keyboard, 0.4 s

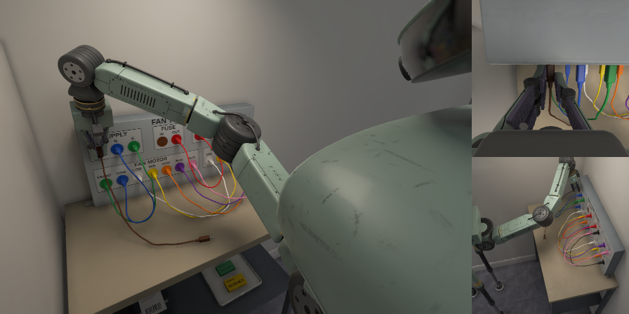R -362 320 615, -17 95 26, 84 0 54, 12. Base. Camera 529, 3 46 89, 100 -7 0

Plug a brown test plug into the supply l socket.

> d1 r1 s2 k1 z14
